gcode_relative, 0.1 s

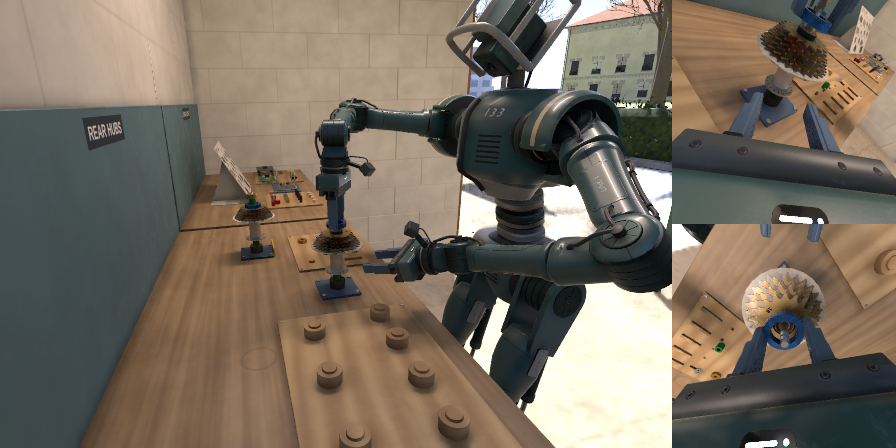R 472 -19 174, 0 1 -100, 50 86 1, 45. L 401 62 94, 62 -74 -27, -71 -67 21, 52. Base. Camera 682 866 453, -22 -93 -30, -97 24 -2

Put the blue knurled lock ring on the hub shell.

T1 G91 G1 X0.0 Y0.0 Z0.0 A0.0 B0.0 C0.0 S36.1
T2 G91 G1 X1.3 Y-2.7 Z-2.2 A1.4 B-3.9 C-0.9 S52.2
